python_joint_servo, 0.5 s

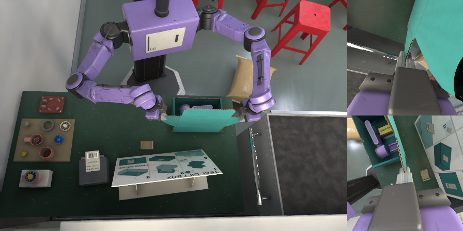R joints 85 46 122 103 -46 -113 30, 516 -126 193, 19 40 -90, 90 -43 0, 2. L joints 116 27 75 57 -26 -124 -26, 618 215 194, 1 0 -100, -99 14 -1, 6. Torso joints 608. Base. Camera 846 -299 1214, -30 20 -93, 30 95 11
right.servo_j([1.485, 0.802, 2.128, 1.795, -0.809, -1.977, 0.527])
right.gripper.move(0.002)
left.servo_j([2.018, 0.471, 1.317, 1.004, -0.463, -2.165, -0.447])
left.gripper.move(0.006)
torso.move(0.608)
base.move(0.000, 0.000, 0.000)

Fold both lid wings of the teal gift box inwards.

right.servo_j([1.591, 0.825, 2.017, 1.986, -0.958, -1.920, 1.093])
right.gripper.move(0.000)
left.servo_j([2.128, 0.544, 1.190, 1.190, -0.412, -2.067, 0.002])
left.gripper.move(0.000)
